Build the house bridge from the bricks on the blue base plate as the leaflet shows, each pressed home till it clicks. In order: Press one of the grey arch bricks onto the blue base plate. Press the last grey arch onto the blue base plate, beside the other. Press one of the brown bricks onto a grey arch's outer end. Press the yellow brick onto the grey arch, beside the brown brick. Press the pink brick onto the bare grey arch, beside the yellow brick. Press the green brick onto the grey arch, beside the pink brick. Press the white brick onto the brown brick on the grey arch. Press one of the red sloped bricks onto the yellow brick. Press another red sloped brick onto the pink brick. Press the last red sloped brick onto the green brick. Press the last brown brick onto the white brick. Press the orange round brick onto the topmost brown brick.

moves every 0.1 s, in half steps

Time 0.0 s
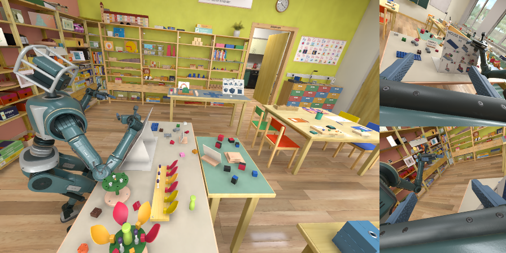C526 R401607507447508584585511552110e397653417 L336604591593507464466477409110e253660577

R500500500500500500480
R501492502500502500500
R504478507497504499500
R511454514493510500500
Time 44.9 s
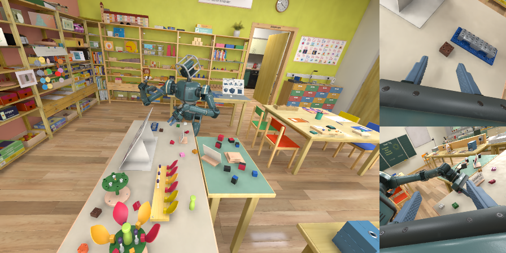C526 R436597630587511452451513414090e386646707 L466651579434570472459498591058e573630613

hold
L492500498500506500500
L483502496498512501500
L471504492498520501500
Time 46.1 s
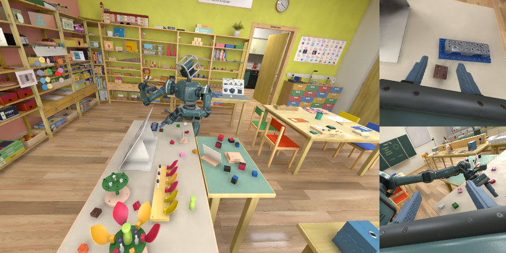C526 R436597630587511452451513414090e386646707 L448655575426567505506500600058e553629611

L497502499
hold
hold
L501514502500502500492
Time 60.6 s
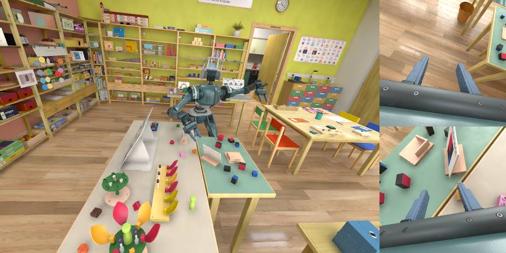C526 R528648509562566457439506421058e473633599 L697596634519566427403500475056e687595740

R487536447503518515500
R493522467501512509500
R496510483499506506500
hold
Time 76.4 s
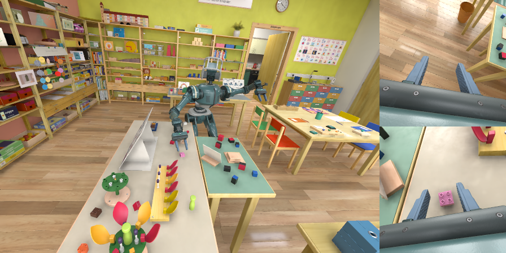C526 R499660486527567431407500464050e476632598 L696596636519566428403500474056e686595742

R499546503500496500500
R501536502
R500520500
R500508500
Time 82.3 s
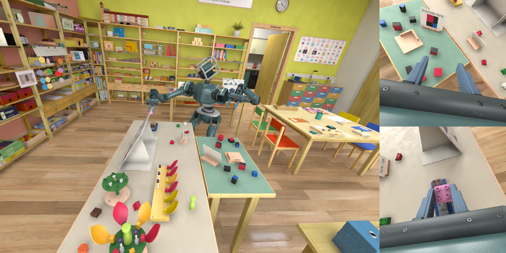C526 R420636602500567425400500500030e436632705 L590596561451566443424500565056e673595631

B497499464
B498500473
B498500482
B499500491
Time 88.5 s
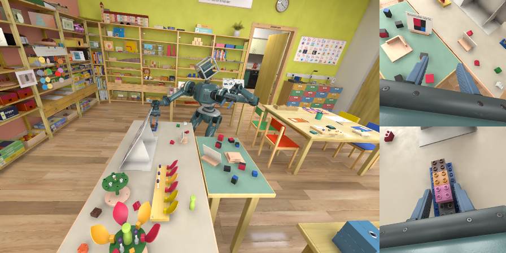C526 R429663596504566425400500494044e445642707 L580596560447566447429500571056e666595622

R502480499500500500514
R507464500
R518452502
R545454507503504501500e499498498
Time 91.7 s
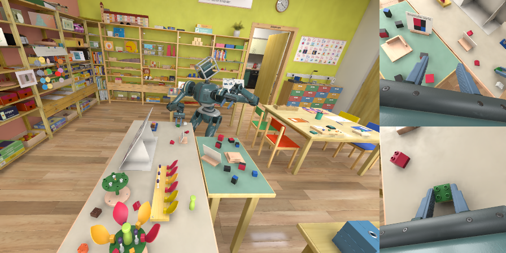C526 R487670605495572431400500507031e459656706 L580596560447566447429500571056e666595622

hold
hold
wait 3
R500492500
R498480501
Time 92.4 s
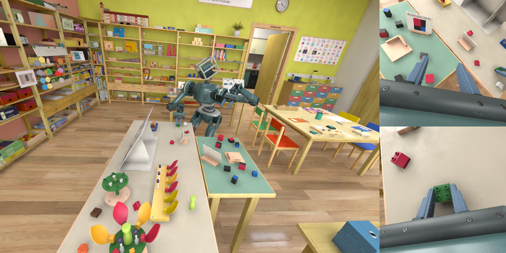C526 R487668605495572431400500507030e458656705 L580596560447566447429500571056e666595622

R487464501
R471454502500498500500
R446452501500496500500
R425456501500494500500
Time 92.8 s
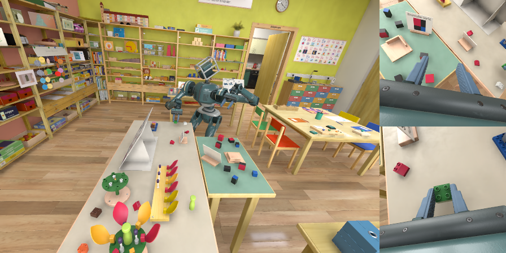C526 R478659606497572431400500505030e454652705 L580596560447566447429500571056e666595622

R412462500500494500500
R409468499500494500500
R406476499500494500500
R405480500500494500500
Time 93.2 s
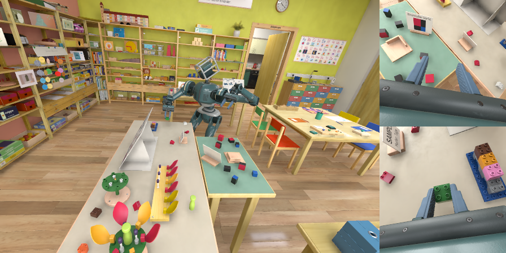C526 R457652605501572431400500500030e446644709 L580596560447566447429500571056e666595622

R403488501498494501500
R403496501498494501500
R407506500500496500500
R414512503500496500500
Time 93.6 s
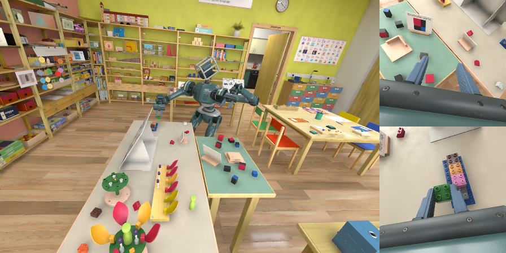C526 R436652606504572430400501495030e442639713 L580596560447566447429500571056e666595622

R438514504
R462512503500498500500
R482508502
hold
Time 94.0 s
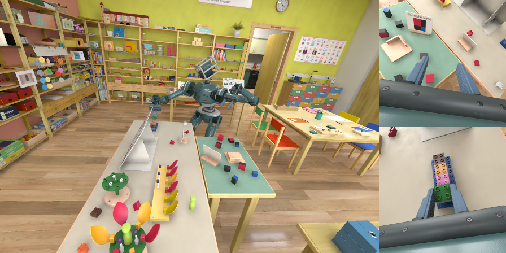C526 R428654606505572430400501494030e441638713 L580596560447566447429500571056e666595622

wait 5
R502502499
hold
hold
hold
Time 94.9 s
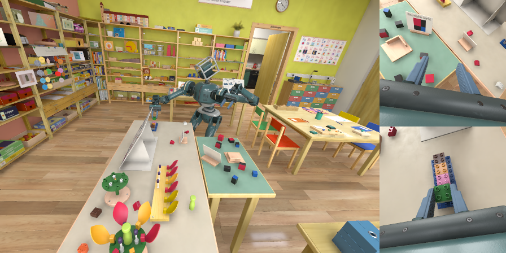C526 R429654606505572430400501494030e441638713 L580596560447566447429500571056e666595622

R501506497e506508494
R500514493
R497524492
R498528494
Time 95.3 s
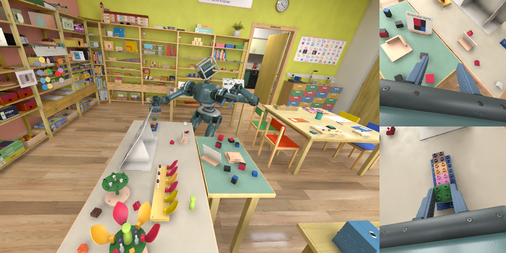C526 R428657605505572430400501494030e442640712 L580596560447566447429500571056e666595622

R500524496
R501516497
R500510500
R500504500
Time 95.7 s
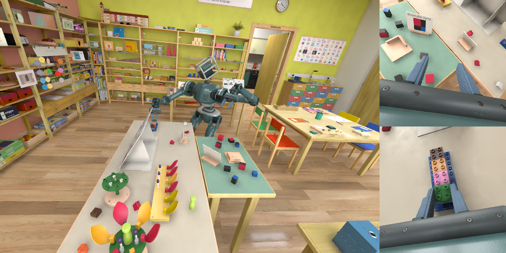C526 R429661605505572430400501494030e443641712 L580596560447566447429500571056e666595622

hold
R500498500500498500500
hold
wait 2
R499502498
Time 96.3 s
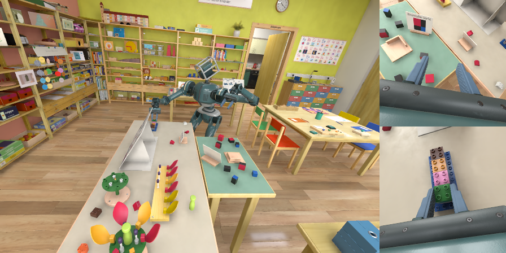C526 R428661605505572430400501493030e443641712 L580596560447566447429500571056e666595622

R501502497
R501504497
R500508500
R500516500
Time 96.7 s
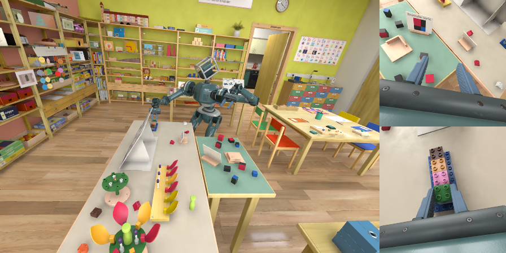C526 R428662604505572430400501493030e443641712 L580596560447566447429500571056e666595622

R500524500503500501500
R500536500506500501500
R501544502507500500500
R501546502
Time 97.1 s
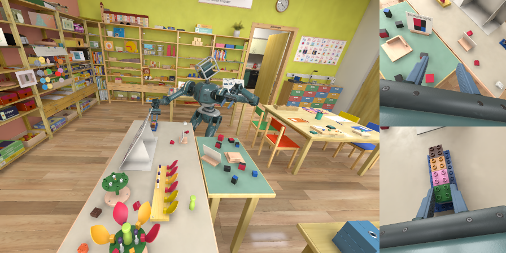C526 R428663604505571430400500493030e443641712 L580595560447566447429500571056e666595622

hold
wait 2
R500532500506500498500
R500520500503500501500
R500510500
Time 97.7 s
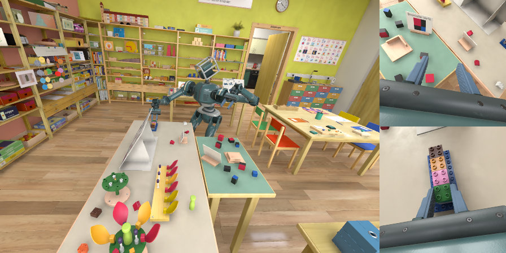C526 R428663604505571430400500493030e443642712 L580596560447566447429500571056e666595622

R500504500500500500514
R500502500
hold
R500500500
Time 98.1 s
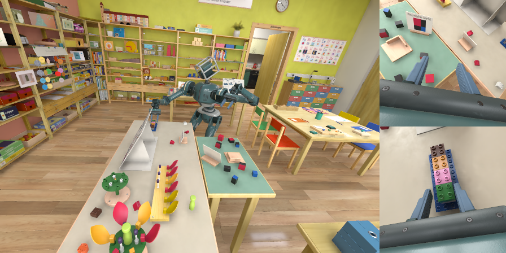C526 R428664604505571430400500493044e443642713 L580596560447566447429500571056e666595622

hold
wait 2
R500492500500500500512
R501482502
R507466503
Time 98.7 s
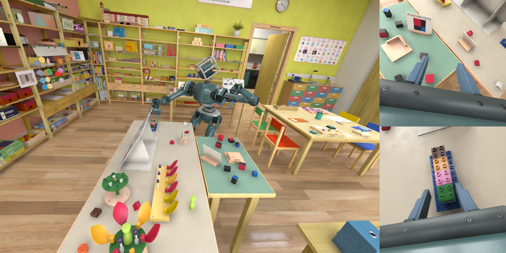C526 R429662604505571430400500493055e443641712 L580596560447566447429500571056e666595622

R515454505500498500503
R536454512
R559460517500498500500
R578472521500496500500
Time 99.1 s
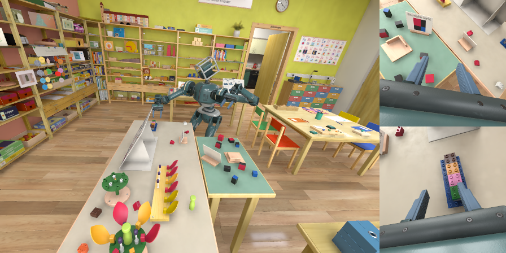C526 R437652606506571430400500492058e441639714 L580596560447566447429500571056e666595622

R589482523
R596492524502496499500
R600500521502494499500e513522499
R600506521500494500500
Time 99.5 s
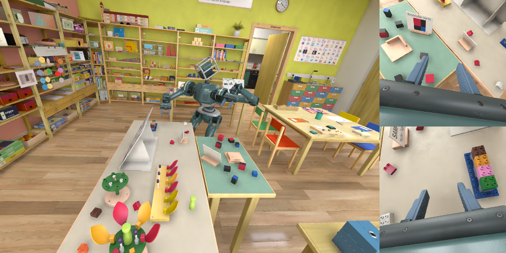C526 R458649612508571431401500489058e443642716 L580596560447566447429500571056e666595622

R597510521500496500500
R597512518500496500500
R597518518502494499500
R594520520
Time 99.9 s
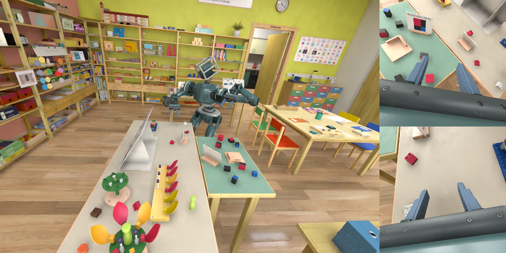C526 R479652616510572431401500485058e447647714 L580596560447566447429500571056e666595622

R592522521500496500500
R587524520500496500500
R579524518500496500500
R559520514
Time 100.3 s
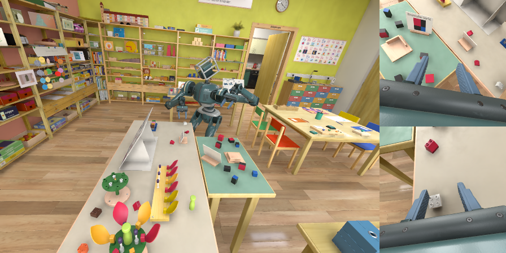C526 R499657621512572431402500483058e453654710 L580596560447566447429500571056e666595622

R536514508
R518506505502498499500
R504502502
hold
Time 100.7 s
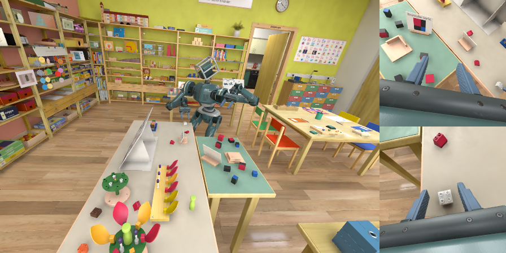C526 R504658622513572432402500482058e455655709 L580596560447566447429500571056e666595622

hold
hold
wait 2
R497500499
hold
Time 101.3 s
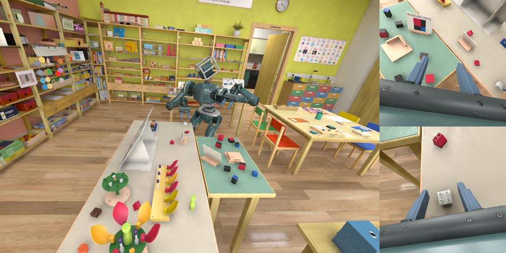C526 R503658622513572432402500482058e455655709 L580596560447566447429500571056e666595622

hold
hold
R503514501500498500492
R503528501500498500488
R503540501500498500500
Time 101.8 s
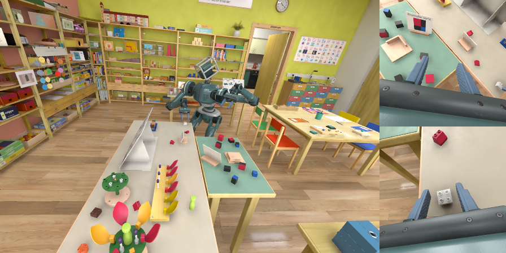C526 R504662622514572432402500481047e456656711 L580596560447566447429500571056e666595622

R503542501
R503534501500498500500
R500518500
R500506500
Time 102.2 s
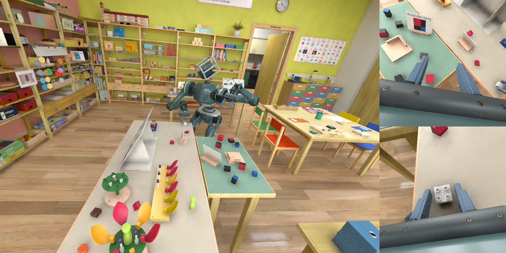C526 R504669622515572432402500479046e457658715 L580596560447566447429500571056e666595622

R500502500
hold
R500500500500500500460
R500500500500500500460
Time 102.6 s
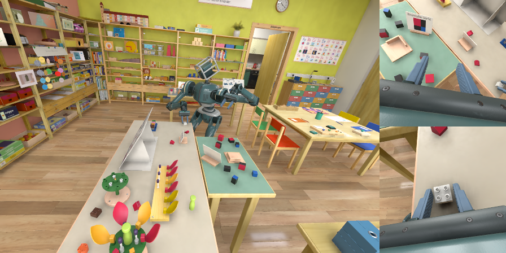C526 R504669622515572432402500479036e457658715 L580596560447566447429500571056e666595622

R500500500500500500460
hold
hold
hold
R500492500
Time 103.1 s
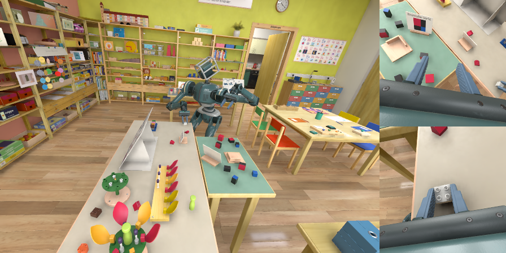C526 R504669622515572432402500479030e457658715 L580596560447566447429500571056e666595622

R497480499
R489466498
R475456495500502500500
R451454487
